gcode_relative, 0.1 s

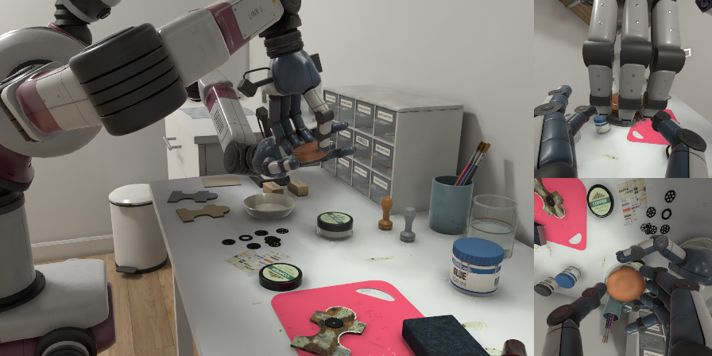R 612 -373 940, 26 -9 -96, -27 95 -16, 55, tips 0 -33 145, 23 32 147, 0 40 147, -23 32 147. L 618 -366 914, 24 -94 25, -93 -29 -23, 63, tips 0 42 145, 23 -79 145, 0 -39 147, -23 -79 145. Camera 298 -1119 1128, 29 91 -30, 95 -31 0

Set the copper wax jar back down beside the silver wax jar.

T1 G91 G1 X0.0 Y0.0 Z0.0 A0.0 B0.0 C0.0 S40.4
T2 G91 G1 X0.0 Y0.0 Z0.0 A0.0 B0.0 C0.0 S74.6
T2 M100 (thumb) 0.0 4.6 -0.1
T2 M100 (index) 0.0 -7.2 -3.1
T2 M100 (middle) 0.0 -5.6 0.0
T2 M100 (ring) 0.0 -7.2 -3.1
